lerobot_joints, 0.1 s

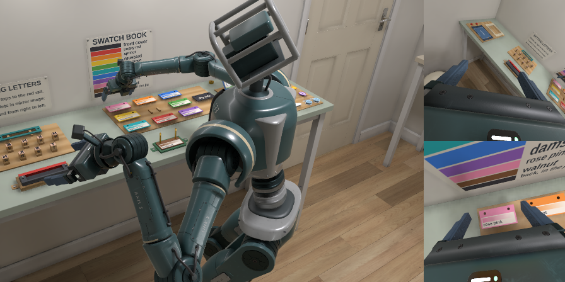R joints 87 30 -97 56 -123 66 71, 707 -322 74, 50 -35 -79, -55 -83 2, 110. L joints -14 61 65 136 76 -86 -149, 367 429 314, 88 0 -48, 9 -98 17, 110. Torso joints 377. Base. Camera -223 1080 934, 27 -79 -54, -93 -37 7
{"right_j1.pos": 86.9, "right_j2.pos": 29.6, "right_j3.pos": -97.3, "right_j4.pos": 56.2, "right_j5.pos": -123.2, "right_j6.pos": 65.8, "right_j7.pos": 70.6, "right_grip.pos": 100, "left_j1.pos": -14.4, "left_j2.pos": 61.3, "left_j3.pos": 65.2, "left_j4.pos": 136.0, "left_j5.pos": 76.4, "left_j6.pos": -86.2, "left_j7.pos": -149.5, "left_grip.pos": 100, "t1.pos": 376.9, "forward.pos": 0.0, "left.pos": 0.0, "turn_left.pos": 0.0}

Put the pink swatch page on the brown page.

{"right_j1.pos": 86.0, "right_j2.pos": 29.2, "right_j3.pos": -97.6, "right_j4.pos": 55.6, "right_j5.pos": -123.8, "right_j6.pos": 64.8, "right_j7.pos": 71.1, "right_grip.pos": 100, "left_j1.pos": -14.4, "left_j2.pos": 61.3, "left_j3.pos": 65.1, "left_j4.pos": 136.0, "left_j5.pos": 76.4, "left_j6.pos": -86.2, "left_j7.pos": -149.5, "left_grip.pos": 100, "t1.pos": 377.0, "forward.pos": -0.2, "left.pos": -0.2, "turn_left.pos": 0.0}
